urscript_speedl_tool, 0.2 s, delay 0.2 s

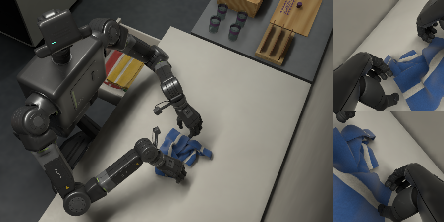R 90 1463 557, 2 100 -1, 98 -2 -21, 38, tips 15 20 124, 21 73 125, 4 73 125, -12 74 122, -27 76 109. L 145 1400 716, 2 100 -2, -74 2 67, 37, tips 15 -21 124, 21 -72 126, 4 -73 125, -13 -74 122, -28 -76 109. Base. Camera 2287, 4 87 50, 100 -4 0

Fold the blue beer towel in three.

speedl(in_tool([-0.001, -0.003, 0.017, 0.00, 0.00, 0.00]), a=5) # right
rq_move(155) # right
set_thumb([0.000, 0.000, 0.000]) # right
set_index([0.000, 0.000, 0.000]) # right
set_middle([0.000, 0.000, 0.000]) # right
set_ring([0.000, 0.000, 0.000]) # right
set_little([0.000, 0.000, 0.000]) # right
speedl(in_tool([0.000, 0.000, 0.000, 0.00, 0.00, 0.00]), a=5) # left
rq_move(156) # left
set_thumb([0.000, 0.000, 0.000]) # left
set_index([0.000, 0.000, 0.000]) # left
set_middle([0.000, 0.000, 0.000]) # left
set_ring([0.000, 0.000, 0.000]) # left
set_little([0.000, 0.000, 0.000]) # left
set_base([0.000, 0.000, 0.00])
